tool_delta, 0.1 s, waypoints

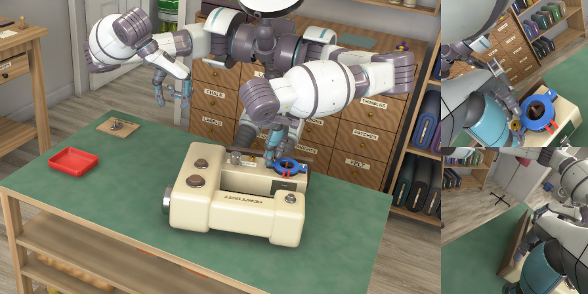R -88 662 1337, 0 100 0, 99 0 -15, 26, tips 21 26 153, 22 90 154, 9 54 93. L 207 735 1194, 0 100 3, -43 3 -90, 26, tips 21 -35 154, 33 -81 155, 9 -81 154. Base. Camera 874, 4 52 86, 100 -8 0

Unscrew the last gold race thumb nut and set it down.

R500501500500500500501t500500500i500499500m500500500 L500500501500502515501t500500500i500499500m500501500 B500500500
